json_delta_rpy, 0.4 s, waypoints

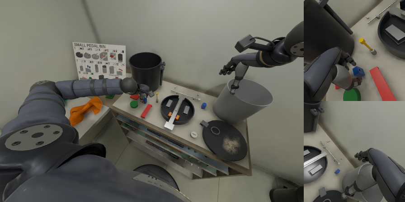R 536 -114 282, 0 0 -100, 96 30 0, 96, tips 15 -12 123, 21 106 124, 4 106 125, -13 107 122, -28 104 102. L 489 247 48, 1 1 -100, -100 1 -1, 22, tips 15 -22 124, 15 -72 126, 7 -44 69, -10 -41 61, -22 -41 55. Base. Camera 120 31 546, 58 26 -77, 41 -91 0

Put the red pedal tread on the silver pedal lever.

{"right": {"position": {"x": -0.1, "y": -0.1, "z": 0.1}}, "left": {"position": {"x": 0.2, "y": 0.1, "z": 8.3}, "rotation": {"roll": 0.0, "pitch": 0.0, "yaw": -0.3}, "thumb": {"thumb_x": 0.1, "thumb_y": 0.8, "thumb_z": 0.0}, "index": {"index_x": 0.4, "index_y": -0.2, "index_z": 0.0}, "middle": {"middle_x": 0.0, "middle_y": 0.2, "middle_z": 4.1}, "ring": {"ring_x": 0.0, "ring_y": 0.6, "ring_z": 4.4}, "little": {"little_x": 1.0, "little_y": 1.6, "little_z": 3.9}}, "base": {"forward": -0.1, "left": 0.0, "turn_left": 0.0}}
